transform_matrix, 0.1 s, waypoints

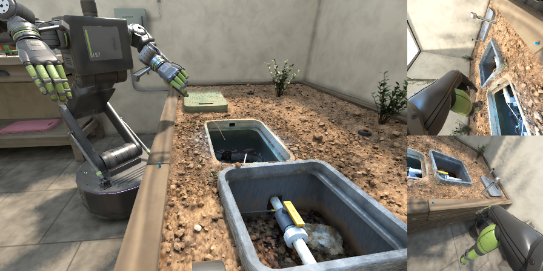R 457 -332 847, 0 0 -100, 100 0 0, 96, tips 15 -12 123, 21 106 124, 4 106 125, -13 107 122, -28 104 102. L 555 62 783, 46 46 -76, -84 49 -22, 12, tips 15 -28 125, 15 -66 125, 6 -43 75, -10 -40 66, -21 -39 59. Camera 1135 -505 979, -59 69 -43, 76 65 -1
right matrix: 0.000 1.000 -0.003 0.457 1.000 0.000 0.003 -0.332 0.003 -0.003 -1.000 0.847; gripper: 0.096; thumb: 0.015 -0.012 0.123; index: 0.021 0.106 0.124; middle: 0.004 0.106 0.125; ring: -0.013 0.107 0.122; little: -0.028 0.104 0.102
left matrix: -0.278 -0.842 0.463 0.555 -0.739 0.495 0.456 0.062 -0.613 -0.215 -0.760 0.783; gripper: 0.012; thumb: 0.015 -0.028 0.125; index: 0.015 -0.066 0.125; middle: 0.006 -0.043 0.075; ring: -0.010 -0.040 0.066; little: -0.021 -0.039 0.059

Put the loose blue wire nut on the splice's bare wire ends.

right matrix: 0.001 1.000 -0.001 0.457 1.000 -0.001 0.000 -0.333 0.000 -0.001 -1.000 0.846
left matrix: -0.285 -0.681 0.675 0.573 -0.493 0.708 0.506 -0.026 -0.822 -0.188 -0.537 0.793; gripper: 0.013; thumb: 0.015 -0.027 0.124; ring: -0.010 -0.041 0.065
